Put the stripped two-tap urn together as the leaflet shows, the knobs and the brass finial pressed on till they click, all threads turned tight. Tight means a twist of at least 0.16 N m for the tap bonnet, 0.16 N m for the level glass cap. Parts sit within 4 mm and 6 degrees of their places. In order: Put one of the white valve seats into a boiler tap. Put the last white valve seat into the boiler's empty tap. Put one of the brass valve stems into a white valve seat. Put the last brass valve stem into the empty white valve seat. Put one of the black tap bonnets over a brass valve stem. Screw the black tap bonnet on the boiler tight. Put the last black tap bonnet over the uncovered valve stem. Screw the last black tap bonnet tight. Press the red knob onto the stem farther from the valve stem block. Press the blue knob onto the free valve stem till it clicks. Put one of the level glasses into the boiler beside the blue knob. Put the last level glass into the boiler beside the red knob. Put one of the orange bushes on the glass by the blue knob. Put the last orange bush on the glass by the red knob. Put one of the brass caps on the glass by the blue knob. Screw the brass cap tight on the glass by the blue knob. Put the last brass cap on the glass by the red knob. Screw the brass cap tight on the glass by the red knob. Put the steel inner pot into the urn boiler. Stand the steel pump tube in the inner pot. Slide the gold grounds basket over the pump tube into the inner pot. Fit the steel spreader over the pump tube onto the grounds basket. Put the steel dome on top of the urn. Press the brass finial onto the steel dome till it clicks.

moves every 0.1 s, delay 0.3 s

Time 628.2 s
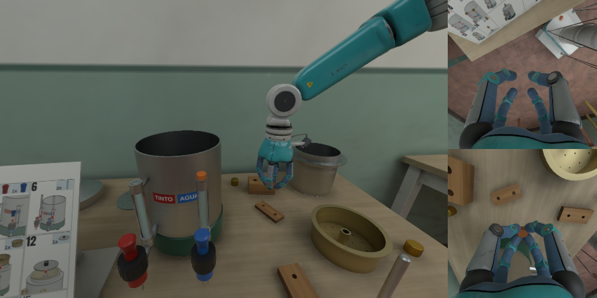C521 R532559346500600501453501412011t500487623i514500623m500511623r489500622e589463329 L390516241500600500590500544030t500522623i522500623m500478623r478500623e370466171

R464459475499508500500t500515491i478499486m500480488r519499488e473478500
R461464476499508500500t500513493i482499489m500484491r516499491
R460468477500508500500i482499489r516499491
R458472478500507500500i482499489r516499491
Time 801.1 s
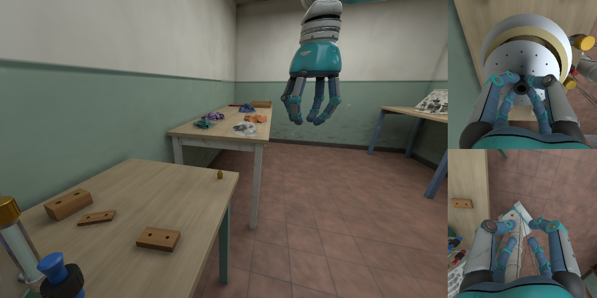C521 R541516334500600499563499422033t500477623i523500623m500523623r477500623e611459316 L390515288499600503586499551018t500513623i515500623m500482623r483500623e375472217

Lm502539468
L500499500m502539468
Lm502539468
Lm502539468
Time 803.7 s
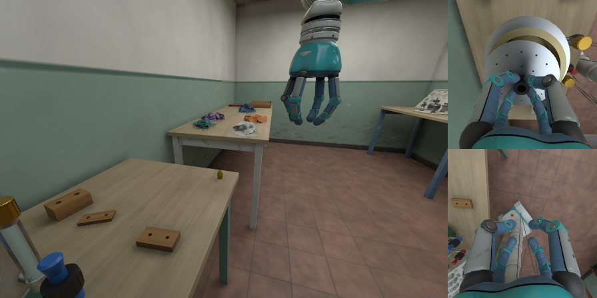C521 R541516334500600499563499422033t500477623i523500623m500523623r477500623e611459316 L390512288499600502586499551018t500513623i515500623m500482623r483500623e375471217

L501503499t501472480m502539468
L500502499t501472480m502539468
L500502499t501472480m502539468
L500498499t501472480m502539468
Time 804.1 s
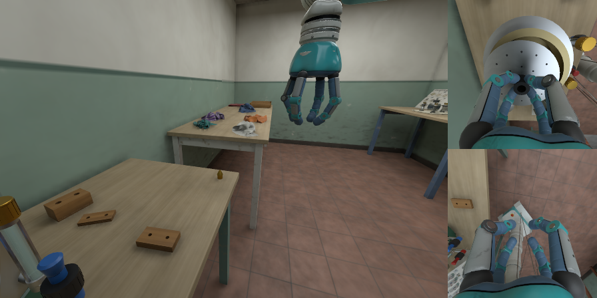C521 R541516334500600499563499422033t500477623i523500623m500523623r477500623e611459316 L389515289499600503586499551018t500513623i515500623m500482623r483500623e375472217

Lt501472480m502539468
Lt501472480m502539468
L501499499t501472480m502539468
Lt501472480m502539468
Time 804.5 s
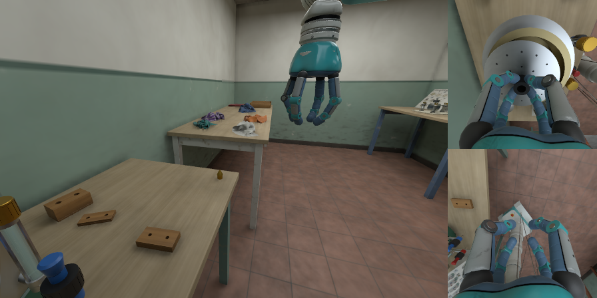C521 R542515337500600499562499422033t500477623i523500623m500523623r477500623e611458318 L389514292499600503586499550018t500513623i515500623m500482623r483500623e374471221

Lt501472480m502539468
Lt501472480m502539468
L501499500t501472480m502540468
Lt501472480m502540468
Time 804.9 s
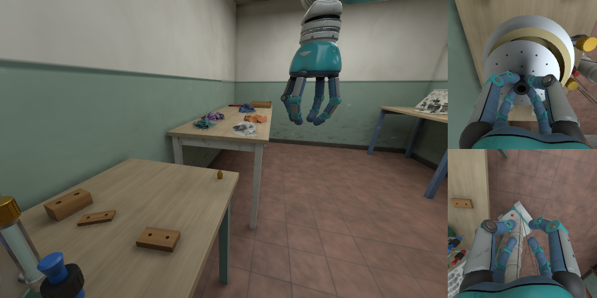C521 R541516334500600499563499422033t500477623i523500623m500523623r477500623e611459316 L389515289499600503586499551018t500513623i515500623m500482623r483500623e375472217

L500499501t501472480m502540467
Lt501472480m502540467
L500500499t501472480m502539467
L499500498t501472480m502539467
L499499498t501472480m502539467
L500500498t501472480m502539467
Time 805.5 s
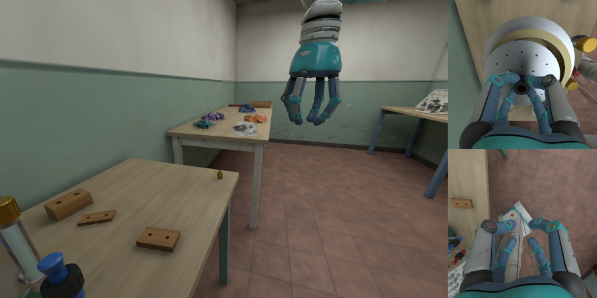C521 R541516334500600499563499422033t500477623i523500623m500523623r477500623e611459316 L389515289499600502586499551018t500513623i515500623m500482623r483500623e375472218

L501500498t501472480m502539467
L501499498t501472480m502539467
L501500498t501472480m502539467
Lt501472480m502539467
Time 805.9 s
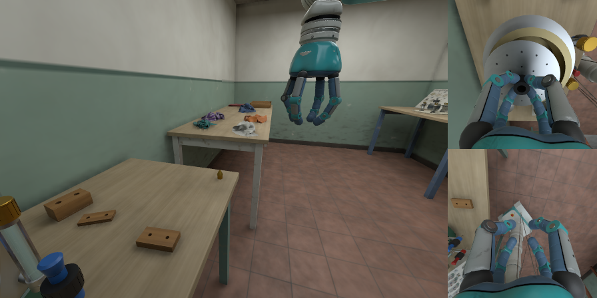C521 R541516334500600499563499422033t500477623i523500623m500523623r477500623e611459316 L389515289499600503586499551018t500513623i515500623m500482623r483500623e375472217

L502499499t501472480m502539467
L502499500t501472480m503539467
Lt501472480m503539467
L501500501t501472480m503539467
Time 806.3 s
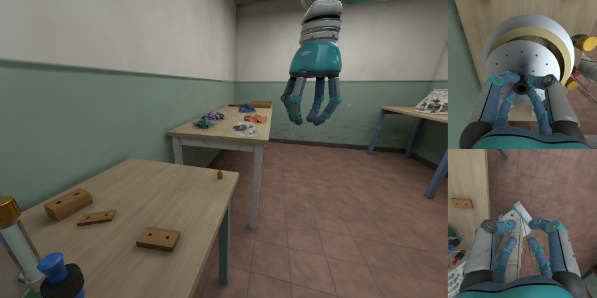C521 R541516334500600499563499422033t500477623i523500623m500523623r477500623e611459316 L389515288499600503586499551018t500513623i515500623m500482623r483500623e375472217

L500499501t501472480m503539467
Lt501472480m503539467
Lt501472480m503539467
L500500498t501472480m503539467
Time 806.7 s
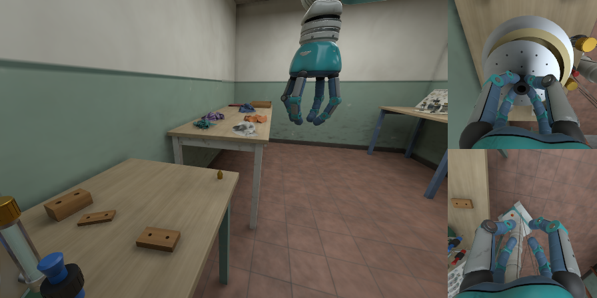C521 R541516334500600499563499422033t500477623i523500623m500523623r477500623e611459316 L390515289499600503586499551018t500513623i515500623m500482623r483500623e375472218

Lt501472480m503539467
Lt501472480m503539468
Lt501472480m503539468
Lt501472480m503539468
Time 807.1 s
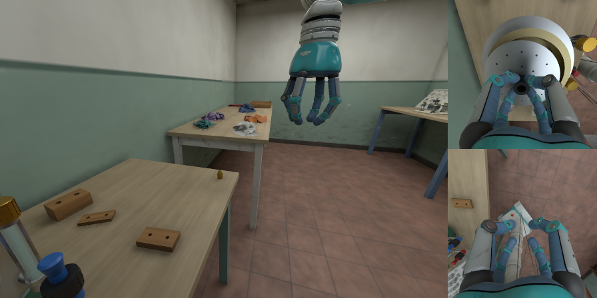C521 R541516334500600499563499422033t500477623i523500623m500523623r477500623e611459316 L389515289499600503586499551018t500513623i515500623m500482623r483500623e375472217

Lt501472480m503539468
L500499500t501472480m503539468
L500499501t501472480m503539468
L499500501t501472480m503539468
Lt501472480m503539468
L498499499t501472480m503539467
L498500498t501472480i461500466m503539467
L499500497t501472480m503539468
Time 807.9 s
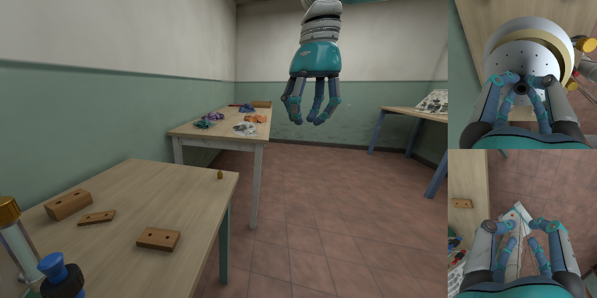C521 R541516334500600499563499422033t500477623i523500623m500523623r477500623e611459316 L389515289499600502586499551018t500513623i515500623m500482623r483500623e375472218

L500499497t501472480m503539468r537500469
L500500497t501472480m503539467
L501500497t501472480m503539467
L502499498t501472480m503539468
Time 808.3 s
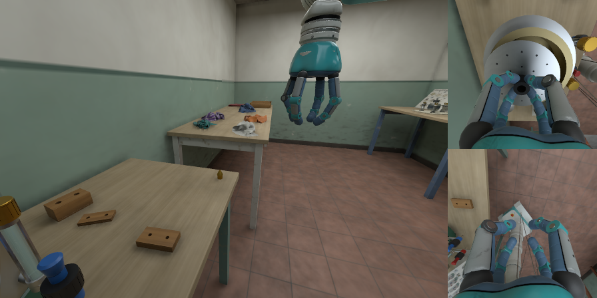C521 R541516334500600499563499422033t500477623i523500623m500523623r477500623e611459316 L389515289499600503586499551018t500513623i515500623m500482623r483500623e375472217

L503500498t501472480m503539467
L503500499t501472480m503539467
L502499501t501472480m503539467
Lt501472480m503539467
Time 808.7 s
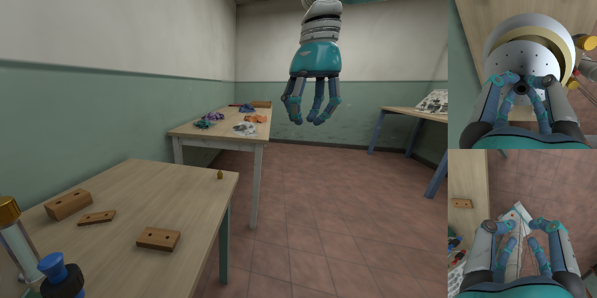C521 R541516334500600499563499422033t500477623i523500623m500523623r477500623e611459316 L389515288499600503586499551018t500513623i515500623m500482623r483500622e375472217

L501499502t501472480m503539467
Lt501472480m503539467
L499500501t501472480m503539467
Lt501472480m503539467
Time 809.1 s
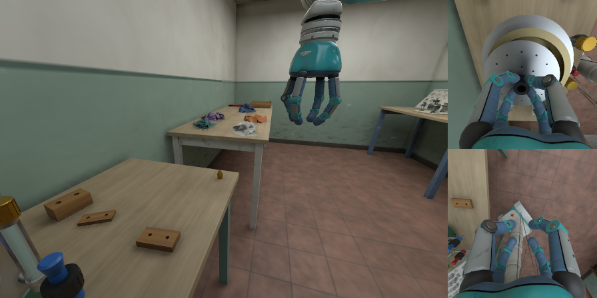C521 R541516334500600499563499422033t500477623i523500623m500523623r477500623e611459316 L390515288499600503586499551018t500513623i515500623m500482623r483500622e375472217

L499499498t501472480m503539467
L500499497t501472480m503539467
Lt501472480i461500465m503539467
Lt501472480m503539467
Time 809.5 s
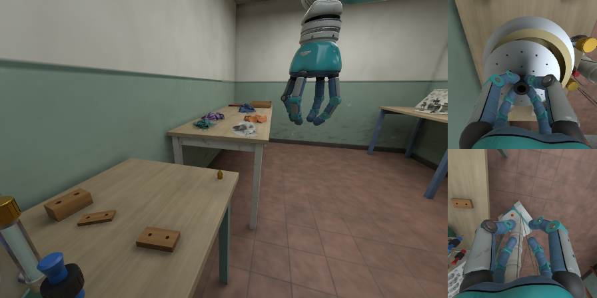C521 R541516334500600499563499422033t500477623i523500623m500523623r477500623e611459316 L389515289499600503586499551018t500513623i515500623m500482623r483500622e375472218

Lt501472480m503539467
Lt501472480m503539467
Lt501472480m503539467
L500500499t501472480m503539467
Lt501472480m503539467
L501498499t501472480m503539467
Lt501472480m503539467
L500498499t501472480m503539467
L499497499t501472480m503539467
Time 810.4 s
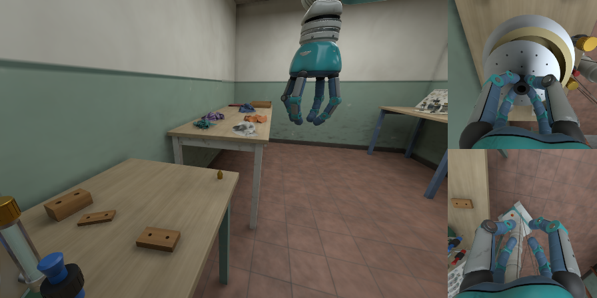C521 R541516334500600499563499422033t500477623i523500623m500523623r477500623e611459316 L389515288499600503586499551018t500513623i515500623m500482623r483500622e375472217

L499497500t501472480m503539467
L500499500t501472480m503539467
Lt501472480m503539467
L501500499t501472480m503539467
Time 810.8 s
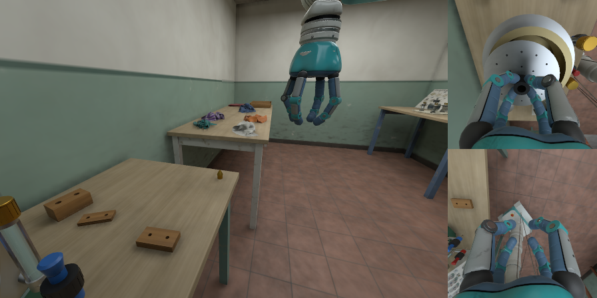C521 R541516334500600499563499422033t500477623i523500623m500523623r477500623e611459316 L389515288499600502586499551018t500513623i515500623m500482623r483500622e375472217

L500500499t501472480m503539467
L500501500t501472481m503539468
L501500499t501472481m503539468
Lt501472481m503539468
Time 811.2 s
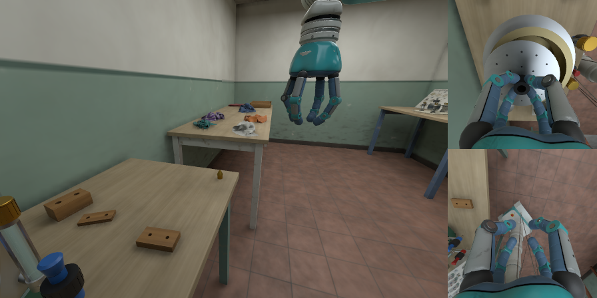C521 R541516334500600499563499422033t500477623i523500623m500523623r477500623e611459316 L389515288499600503586499551018t500513623i515500623m500482623r483500622e375472217

L501499500t501472480m503539468r537500470
L501498501t501472480m503539468
L501498500t501472480m503539468
L502497499t501472480m503539468
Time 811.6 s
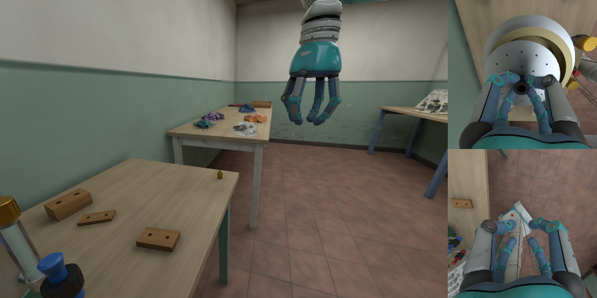C521 R542515337500600499562499422033t500477623i523500623m500523623r477500623e611458318 L389514292499600503586499550018t500513623i515500623m500482623r483500622e374471221

L502498498t501472480m503539468
Lt501472480m503539468
L501500499t501472480m503539468
Lt501472480m503539468
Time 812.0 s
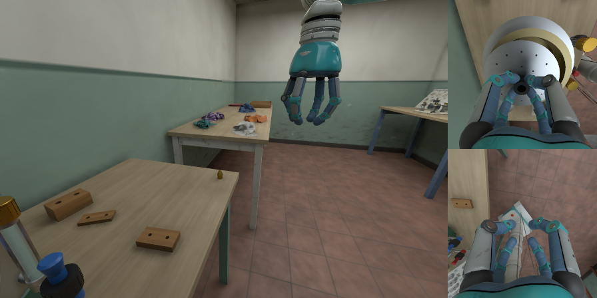C521 R541516334500600499563499422033t500477623i523500623m500523623r477500623e611459316 L389515289499600502586499551018t500513623i515500623m500482623r483500622e375472217

L501500499t501472480m503539468
L500501499t501472480m503539468
Lt501472480m503539468
L499500500t501472480m503539468
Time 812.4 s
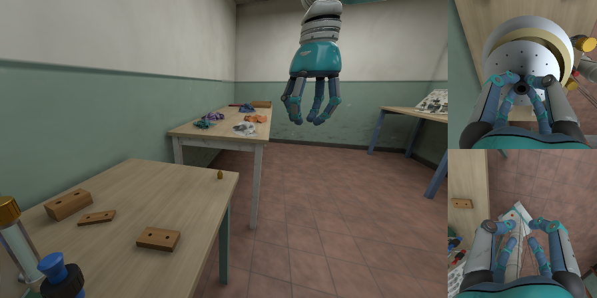C521 R541516334500600499563499422033t500477623i523500623m500523623r477500623e611459316 L390515289499600503586499551018t500513623i515500623m500482623r483500622e375472217

L500499499t501472480m503539468
L501499497t501472480m503539468
L500498497t501472480m503539468
L499497498t501472480m503539468
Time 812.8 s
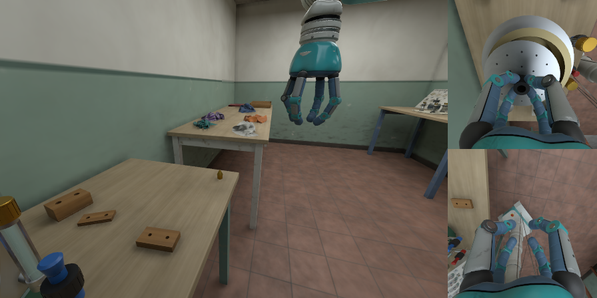C521 R542515337500600499562499422033t500477623i523500623m500523623r477500623e611458318 L389514292499600503586499550018t500513623i515500623m500482623r483500622e374471221

L499498499t501472480m503539468
Lt501472480m503539468
L500500499t501472480m503539468
Lt501472480m503539468
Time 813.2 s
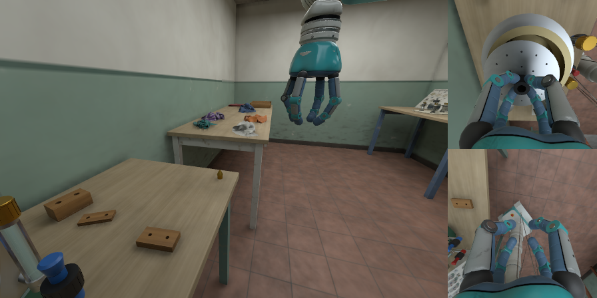C521 R541516334500600499563499422033t500477623i523500623m500523623r477500623e611459316 L389515288499600502586499551018t500513623i515500623m500482623r483500622e375472217

L500500499t501472480m503539468
L501501500t501472479i461500464m503539467
L501500500t501472480m503539468
L499499499t501472480m503539468
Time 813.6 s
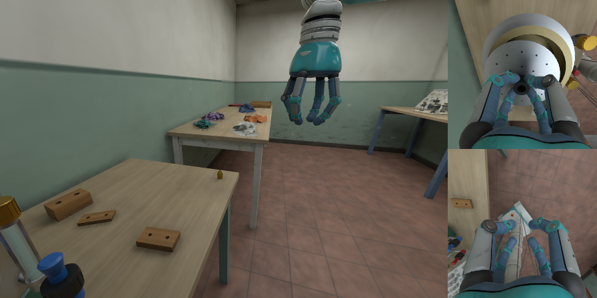C521 R541516334500600499563499422033t500477623i523500623m500523623r477500623e611459316 L389515288499600503586499551018t500513623i515500623m500482623r483500622e375472217

L500499499t501472480m503539468
Lt501472480m503539468
Lt501472480m503539468
L501500500t501472480m503539468
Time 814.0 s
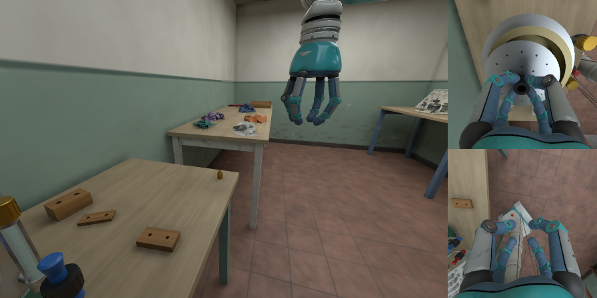C521 R542515337500600499562499422033t500477623i523500623m500523623r477500623e611458318 L389514292499600503586499550018t500513623i515500623m500482623r483500622e374471220

L501501500t501472480m503539468
L499500499t501472480m503539468
L498499500t501472480m503539468
Lt501472480m504539468
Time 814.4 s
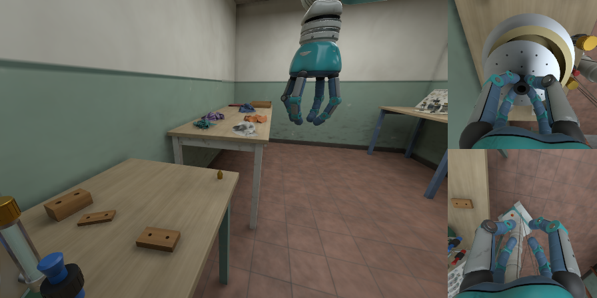C521 R541516334500600499563499422033t500477623i523500623m500523623r477500623e611459316 L389515288499600503586499551018t500513623i515500623m500482623r483500622e375472217

L499498500t501472480m504539468
L499497501t501472480m504539468
L500498501t501472480m504539468
L502497501t501472480m504539468
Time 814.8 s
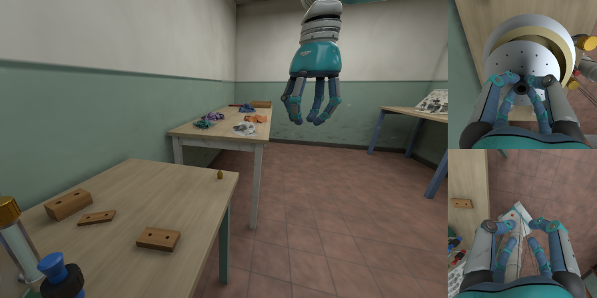C521 R541516334500600499563499422033t500477623i523500623m500523623r477500623e611459316 L389515288499600502586499551018t500513623i515500623m500482623r483500622e375472217

Lt501472480m504539468
Lt501472480m504539468
L501499499t501472480m504539468
L501500499t501472480m504539468
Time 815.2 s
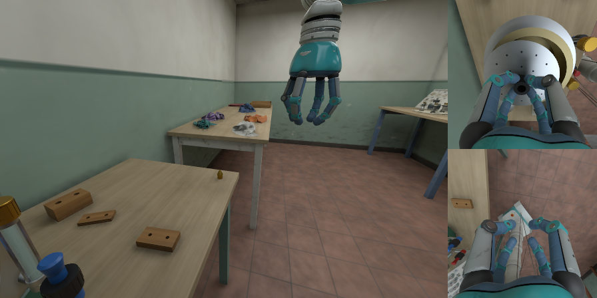C521 R541516334500600499563499422033t500477623i523500623m500523623r477500623e611459316 L389515289499600502586499551018t500513623i515500623m500482623r483500622e375472218

L501501499t501472480m504539468
Lt501472480m504539468
L501501499t501472480m504539468r536501471
L500501499t501472480m504539468
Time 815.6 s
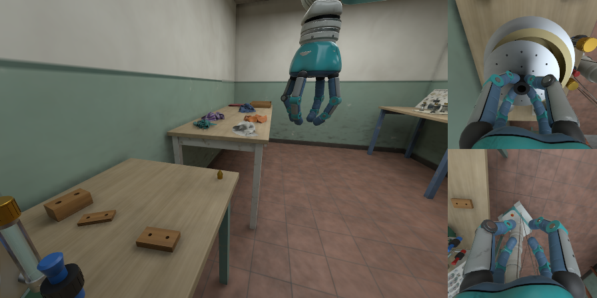C521 R541516334500600499563499422033t500477623i523500623m500523623r477500623e611459316 L389515289499600503586499551018t500513623i515500623m500482623r483500622e375472218

Lt501472480m504539468
L500500499t501472480m504539468
L501498500t501472480m504539468
L501499499t501472480m504539468
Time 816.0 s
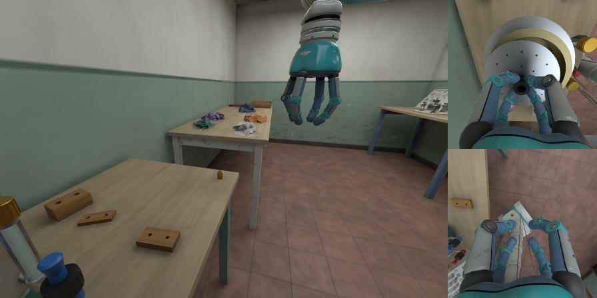C521 R542515337500600499562499422033t500477623i523500623m500523623r477500623e611458318 L389515292499600503586499550018t500513623i515500623m500482623r483500622e374471221

L502498499t501472480m504539468
L502497499t501472480m504539468
L502498499t501472480m504539468
L502497499t501472480m504539468
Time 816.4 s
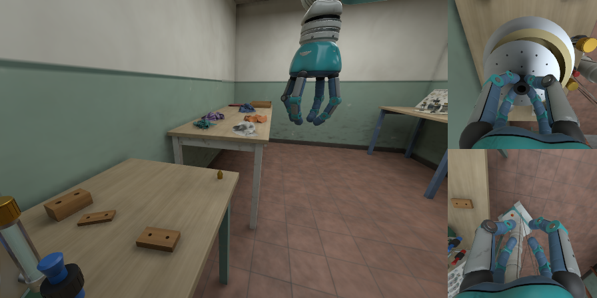C521 R541516334500600499563499422033t500477623i523500623m500523623r477500623e611459316 L389515289499600503586499551018t500513623i515500623m500482623r483500622e375472218

L501497498t501472480m504539468
Lt501472480m504539468
L501499499t501472480m504539468
L501500499t501472480m504539468
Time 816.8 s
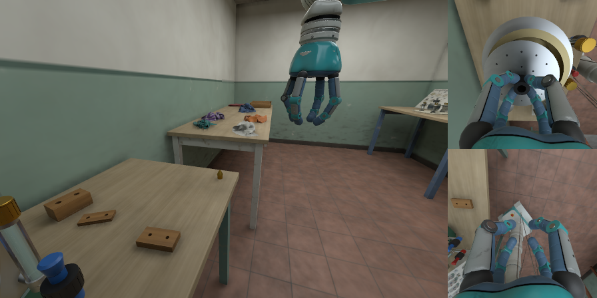C521 R541516334500600499563499422033t500477623i523500623m500523623r477500623e611459316 L390515289499600502586499551018t500513623i515500623m500482623r483500622e375472218

L500501499t501472480m504539468
L500501499t501472480m504539468
Lt501472480m504539468
L500501500t501472480m504539468
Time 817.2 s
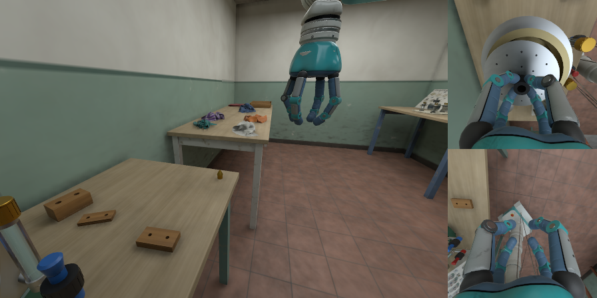C521 R541516334500600499563499422033t500477623i523500623m500523623r477500623e611459316 L390515289499600503586499551018t500513623i515500623m500482623r483500622e375472218

L500500499t501472480m504539468r536501471
L500499498t501472480m504539468r536501471
L500499498t501472480m504539468r536501471
L500498498t501472480m504539468r536501471
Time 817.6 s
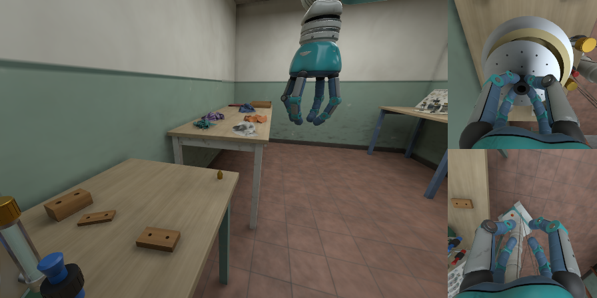C521 R542515337500600499562499422033t500477623i523500623m500523623r477500623e611458318 L390515292499600503586499550018t500513623i515500622m500482623r483500622e374471221

L500497497t501472480m504539468r536501471
Lt501472480m504539468r536501471
Lt501472480m504539468r536501471
L500497499t501472480m504539468r536501471
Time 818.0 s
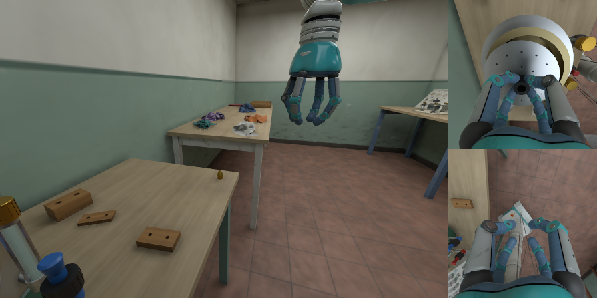C521 R541516334500600499563499422033t500477623i523500623m500523623r477500623e611459316 L390515288499600502586499551018t500513623i515500623m500482623r483500622e375472217

Lt501472480m504539468r536501471
L500499499t501472480m504539468r536501471
Lt501472480m504539468r536501471
L501500499t501472480m504539468r536501471
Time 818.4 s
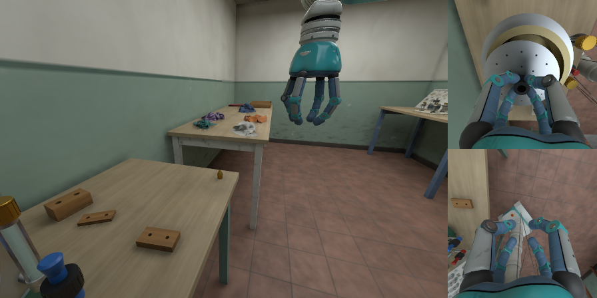C521 R541516334500600499563499422033t500477623i523500623m500523623r477500623e611459316 L390515288499600502586499551018t500513623i515500623m500482623r483500622e375472217

L501500500t501472480m504539468r536501471
L500501500t501472480m504539468r536501471
L500501499t501472480m504539468r536501471
Lt501472480m504539468r536501471
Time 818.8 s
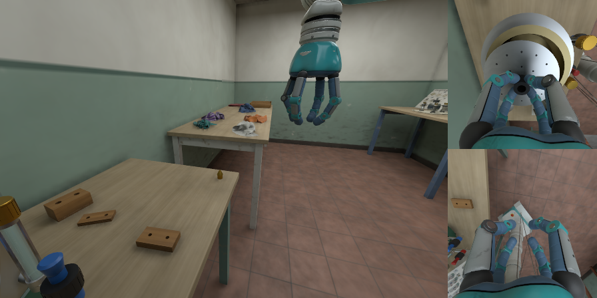C521 R541516334500600499563499422033t500477623i523500623m500523623r477500623e611459316 L390515288499600503586499551018t500513623i515500623m500482623r483500622e375472217

L500500499t501472480m504539468
L499499499t501472480m504539468r536501471
L498499499t501472480m504539468
L499498499t501472480m504539468r536501471
L499497499t501472480m504539468r536501471
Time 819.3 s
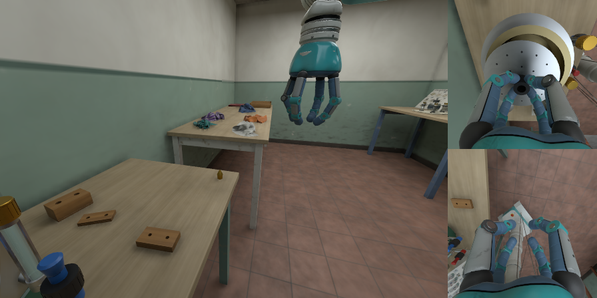C521 R541516334500600499563499422033t500477623i523500623m500523623r477500623e611459316 L389515288499600503586499551018t500513623i515500622m500482623r483500622e375472217

Lt501472480m504539468r536501471
L499497500t501472480m504539468r536501471
Lt501472480m504539468r536501471
L500498500t501472480m504539468r536501471
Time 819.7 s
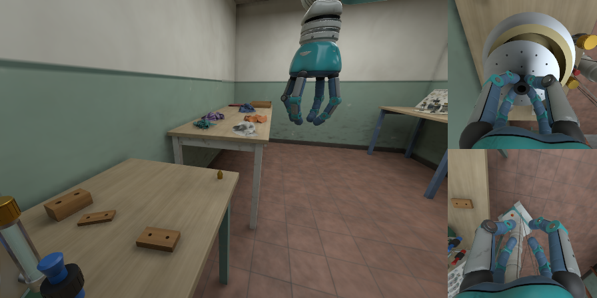C521 R541516334500600499563499422033t500477623i523500623m500523623r477500623e611459316 L389515288499600502586499551018t500513623i515500622m500482623r483500622e375472216

L501499500t501472479m504539468r536501471
L501500500t501472479m504539468r536501471
L500501499t501472480m504539468r536501471
L500501499t501472480m504539468r536501471
Lt501472480m504539468
